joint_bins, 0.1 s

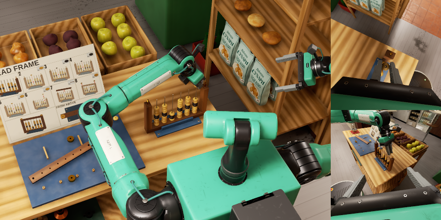R joints 16 57 38 128 -69 93 -28, 413 -375 359, 51 70 -50, 86 -45 25, 110. L joints 89 7 -80 83 -94 73 4, 611 -157 200, 13 -42 -90, -95 -31 0, 20. Torso joints 577. Base. Camera -590 475 1588, 61 -25 -75, -36 -93 2

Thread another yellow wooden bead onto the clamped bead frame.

128 128 128 128 128 128 128 255 126 128 127 128 127 126 128 40 128 128 128 128
